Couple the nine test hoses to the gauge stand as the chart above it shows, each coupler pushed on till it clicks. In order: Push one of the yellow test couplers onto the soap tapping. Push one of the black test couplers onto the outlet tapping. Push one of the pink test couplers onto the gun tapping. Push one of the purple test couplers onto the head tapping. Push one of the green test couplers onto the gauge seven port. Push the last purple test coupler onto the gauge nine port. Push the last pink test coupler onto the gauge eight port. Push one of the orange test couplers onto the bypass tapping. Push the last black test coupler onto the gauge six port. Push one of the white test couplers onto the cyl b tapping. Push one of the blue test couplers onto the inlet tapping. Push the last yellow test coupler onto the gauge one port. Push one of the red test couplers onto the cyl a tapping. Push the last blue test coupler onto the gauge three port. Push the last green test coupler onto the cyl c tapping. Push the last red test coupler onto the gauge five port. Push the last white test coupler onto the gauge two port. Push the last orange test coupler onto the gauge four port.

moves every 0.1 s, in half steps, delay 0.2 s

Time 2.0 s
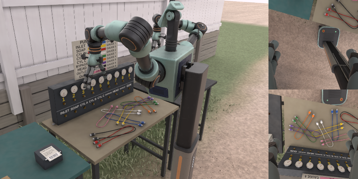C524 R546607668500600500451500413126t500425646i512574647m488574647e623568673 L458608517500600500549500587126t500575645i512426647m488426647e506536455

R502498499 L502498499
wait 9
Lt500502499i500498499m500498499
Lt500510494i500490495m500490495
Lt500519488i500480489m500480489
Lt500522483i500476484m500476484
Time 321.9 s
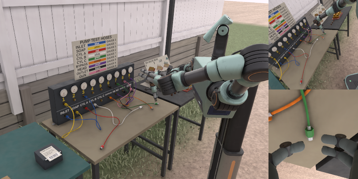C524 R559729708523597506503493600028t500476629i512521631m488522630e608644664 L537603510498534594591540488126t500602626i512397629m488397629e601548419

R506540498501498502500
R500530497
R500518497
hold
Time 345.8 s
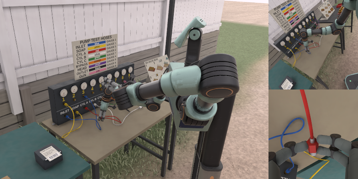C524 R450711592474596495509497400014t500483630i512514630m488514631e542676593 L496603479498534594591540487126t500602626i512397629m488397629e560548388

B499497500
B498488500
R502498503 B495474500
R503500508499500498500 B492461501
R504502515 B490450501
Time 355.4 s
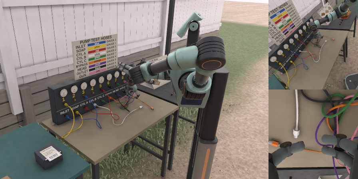C524 R509716686510597524418494558029t500477629i512522631m488522631e582655683 L509603535498534594591540488126t500602626i512397629m488397629e572548445

R534534501500518500500
R516516500
R507506499
hold
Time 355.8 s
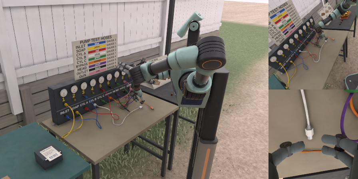C524 R521726687514597521435493575028t500477629i512522631m488522631e589651685 L509603535498534594591540488126t500602626i512397629m488397629e572548445

hold
R504506502
R507516502
R508530504500498500500
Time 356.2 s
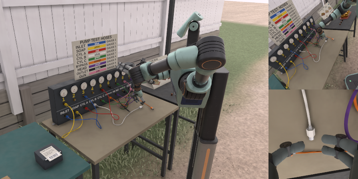C524 R521727687514597521435493576028t500477629i512522631m488522631e590651685 L508603535498534594591539488126t500602626i512397629m488397629e572548445

R509538505501496502500
R508542504
R505540503500498500500
R503530500
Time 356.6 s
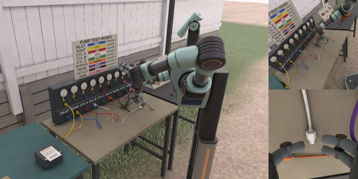C524 R522734688514597521434493575028t500477629i512522631m488522631e591656681 L509603535498534594591540488126t500602626i512397629m488397629e572548445

R502518499
hold
R502500499
R502498499
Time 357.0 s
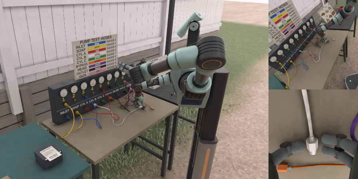C524 R523741688514597521434493575028t500477629i512522631m488522631e591661677 L508603535498534594591540488126t500602626i512397629m488397629e572548445

Rt500506500i500495500m500495500
hold
Ri500495500m500495500
Rt500503500i500495500m500495500
Rt500499500i500495500m500494500
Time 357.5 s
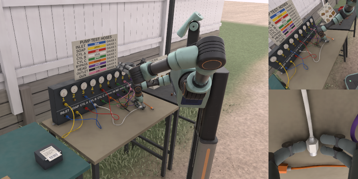C524 R523741688514597521434493574021t500481629i512519631m488519631e591661676 L509603535498534594591540488126t500602626i512397629m488397629e572548445

Ri500499499m500499499
Rt500505497i500495498m500494497
Rt500512493i500491495m500490494
Rt500516491i500488494m500487493
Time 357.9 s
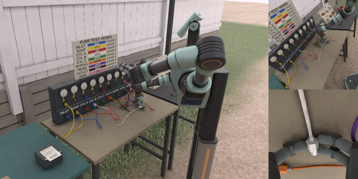C524 R523741688514597521434493575018t500481630i512515631m488515631e591661677 L509603535498534594591540488126t500602626i512397629m488397629e572548445

Ri500488494
hold
hold
R500480500i500488494
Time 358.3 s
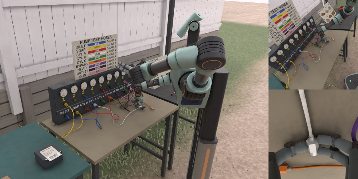C524 R523741688514597521434493575014t500483629i512514630m488514630e591661676 L509603535498534594591540488126t500602626i512397629m488397629e572548445

R496456498500498500500m500487494
R484430492500490500500
R469414484500478500500
R446414471499464498500
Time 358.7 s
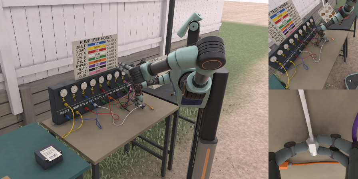C524 R523737688514597521433493574014t500483629i512514630m488514630e591658679 L508603535498534594591540488126t500602626i512397629m488397629e572548445

R425424460499454498500
R411438456499446498500
R407444454499438498500
R410448454500436497500
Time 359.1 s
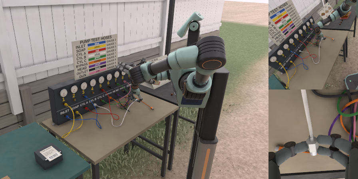C524 R511720683508597523417494556014t500483629i512514630m488513631e585657681 L509603535498534594591540488126t500602626i512397629m488397629e572548445

R411450453500434497500
R413452454500434497500
R409448453500432497500
R407448454500436497500
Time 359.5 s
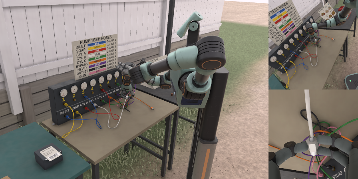C524 R491709673499597524401496513014t500483629i512514630m488513631e569670667 L508603535498534594591540488126t500602626i512397629m488397629e572548445

R407450454502442499500
R411450456502450499500
R426456462502464499500
R442464469500476500500
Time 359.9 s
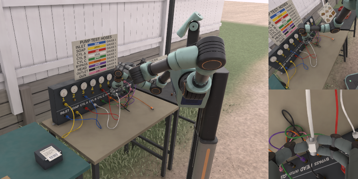C524 R470698663490597522406498467014t500483629i512514630m488513631e549673652 L508603535498534594591540488126t500602626i512397629m488397629e572548445

R464476480501486502500
R483488491501494502500
hold
hold
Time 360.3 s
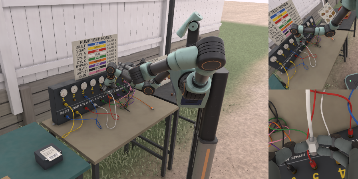C524 R457691657487597520414499449014t500483629i512514630m488513631e536670643 L508603535498534594591540488126t500602626i512397629m488397629e572548444

hold
hold
hold
B503502500
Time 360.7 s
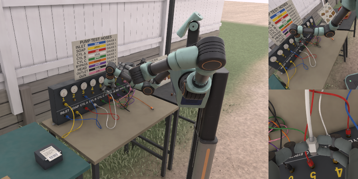C524 R456691656487597520414499448014t500483629i512514630m488513631e536669642 L509603535498534594591540488126t500602626i512397629m488397629e572548444

B511509500
B523519500
B534528500
B542535500
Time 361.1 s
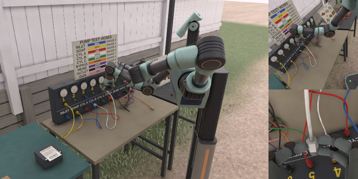C524 R455691655486597520414498448014t500483629i512514630m488513631e534669640 L507603534498534594591540488126t500602626i512397629m488397629e570548443

B545537501
B545536501
B540532500
B531525500
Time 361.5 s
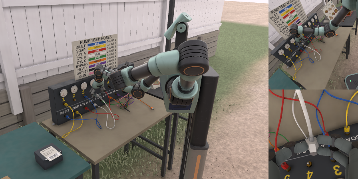C524 R435691639487597520414499448014t500483629i512514630m488513631e517669627 L486604517498534594591539488126t500602626i512397629m488397629e554549430

B519516500
B507506500
hold
R508496507
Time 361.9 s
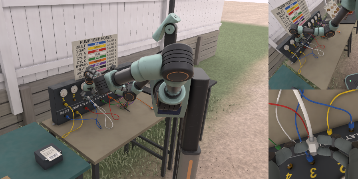C524 R423691629487597520414500448014t500483629i512514630m488513631e504670616 L475604508498534594591539488126t500602626i512397629m488397629e541549419

hold
hold
hold
hold
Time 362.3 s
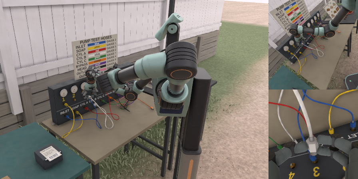C524 R425691631486597520414499448014t500483629i512514630m488513631e503669616 L477603510498534594591540488126t500602626i512397629m488397629e540549419

hold
hold
hold
hold
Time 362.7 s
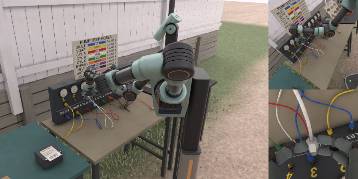C524 R424691630487597520414499448014t500483629i512514630m488513631e503669616 L476603509498534594591539488126t500602626i512397629m488397629e540548419

hold
R485502491500496500500
R469506484500490500500
R455524479500480500500
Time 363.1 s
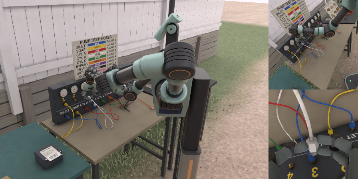C524 R424691630487597520415499448014t500483629i512514630m488513631e503669616 L476603509498534594591540488126t500602626i512397629m488397629e540548419

R448540483500472500500
R443544502500472500500
R445534524500476500500
R457522529500486500500
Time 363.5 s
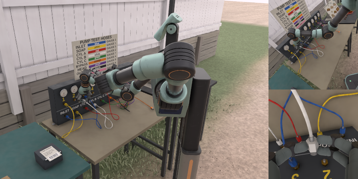C524 R413697627484597518424500435014t500483629i512514630m488513631e498667611 L476603509498534594591540488126t500602626i512397629m488397629e540548419

R473510524
R488500514
hold
hold
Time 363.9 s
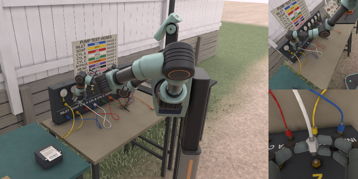C524 R404702632484597516429500429014t500483629i512514630m488513631e492661612 L476603509498534594591539488126t500602626i512397629m488397629e540548419

R503498500
R500500503
R492498509
R483496514501498502500
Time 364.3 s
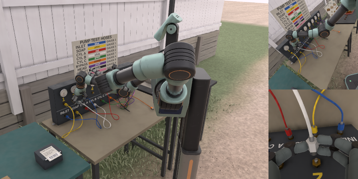C524 R404702632483597516429500429014t500483629i512514630m488513631e492661612 L476603509498534594591540488126t500602626i512397629m488397629e540548419

R481498515
R486498514
R490496510
R492496509
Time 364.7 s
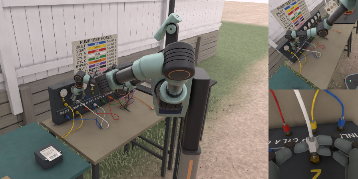C524 R401702635483597517430500429014t500483629i512514630m488513631e489658612 L476603509498534594591540488126t500602626i512397629m488397629e540548419

R492498509
R490498510
R489498512
R486498514
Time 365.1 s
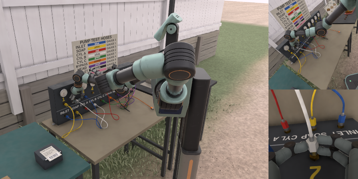C524 R399702636483597517430500429014t500483629i512514630m488513631e487655613 L476603509498534594591540488126t500602626i512397629m488397629e540548419

R485498517
R485498517
hold
hold
